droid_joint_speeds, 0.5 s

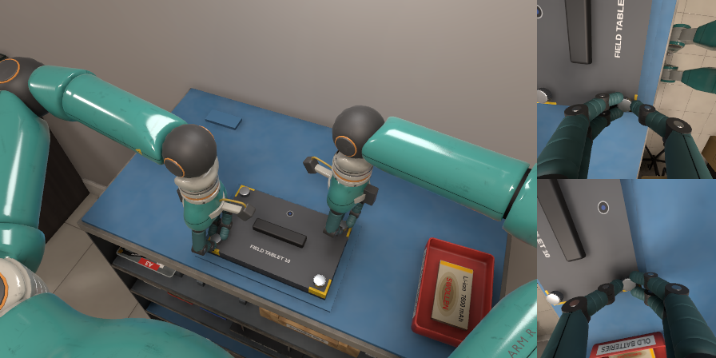R joints 130 61 -88 110 106 -83 85, 469 -101 53, -1 0 -100, 98 -18 -1, 8, tips 0 -13 145, 12 12 146, -12 13 146. L joints 123 63 -73 133 -76 87 -80, 355 97 52, 1 0 -100, -100 -5 -1, 8, tips 0 14 145, 12 -12 146, -12 -11 147. Torso joints 356. Base. Camera 64 -163 700, 55 27 -79, 41 -91 -4

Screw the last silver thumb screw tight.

[0.12, -0.02, -0.17, -0.02, 0.06, 0.10, 2.14, 1.00, 0.000, 0.000, 0.000, 0.000, 0.000, 0.000, 0.000, 0.000, 0.000, -0.17, -0.03, 0.19, -0.01, -0.04, 0.14, -2.15, 1.00, 0.000, 0.000, 0.000, 0.000, 0.000, 0.000, 0.000, 0.000, 0.000, 0.001, 0.000, 0.000, 0.000]
